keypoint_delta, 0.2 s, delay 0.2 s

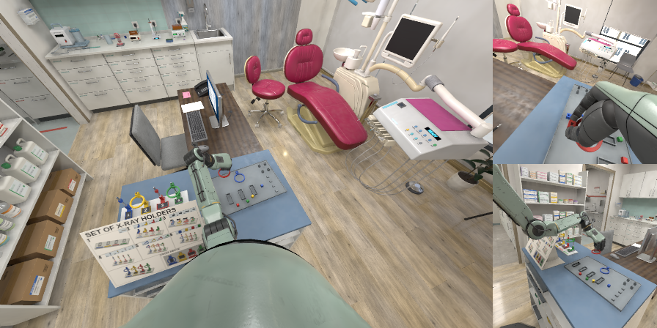R -138 772 626, -12 94 31, 95 1 32, 3, tips 20 39 149, 22 70 151, 8 53 83, -14 49 75. Base. Camera 917, 0 77 64, 100 0 0

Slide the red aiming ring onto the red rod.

R407478460508501500499500497t501505499i501494499m500500500r500500500 B500500500
